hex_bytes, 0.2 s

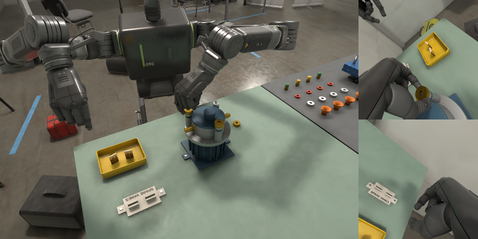R -247 367 435, 1 100 0, 42 0 -91, 7, tips 15 31 124, 15 63 125, 6 44 74, -10 40 66, -22 39 60. L 8 440 565, 0 100 -1, 92 0 40, 12, tips 21 -29 124, 15 -66 125, 7 -45 63, -10 -43 56, -22 -42 51. Base. Camera 1417, -3 65 76, 100 5 0

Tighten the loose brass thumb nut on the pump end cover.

7F7800803800800800EC88008008008008008008008008008008008008008008007FC7FC8017FF7FA4B2FFF7E07FB7FD800800800800800800800800800800800800800800800
